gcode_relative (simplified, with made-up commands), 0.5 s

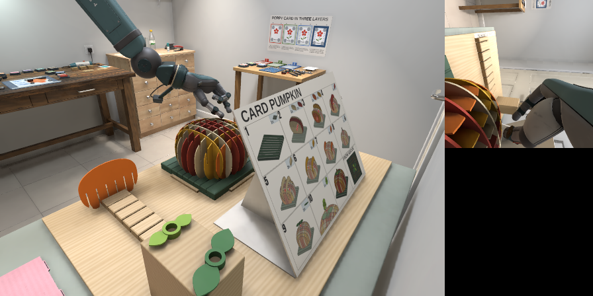R 196 -758 1007, -37 -67 -65, 79 -59 17, 7, tips 16 29 125, 16 60 126, 7 43 74. Base. Camera -468 -801 1246, 88 6 -47, 8 -100 1

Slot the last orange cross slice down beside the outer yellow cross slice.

G91 G1 X-91.8 Y68.8 Z5.5 A0.6 B1.1 C-5.8 S3.3
M100 (thumb) -1.0 4.1 -0.4
